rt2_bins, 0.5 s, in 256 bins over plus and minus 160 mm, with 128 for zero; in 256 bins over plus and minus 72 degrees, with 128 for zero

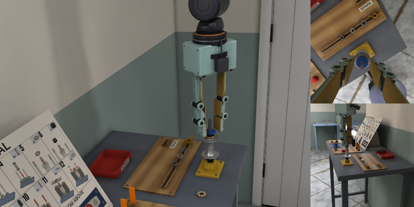R 763 -93 149, 0 0 -100, -66 -75 0, 45. Camera 548 861 612, 34 -86 -37, -94 -35 -6

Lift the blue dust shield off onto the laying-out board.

0 128 128 126 128 128 128 219
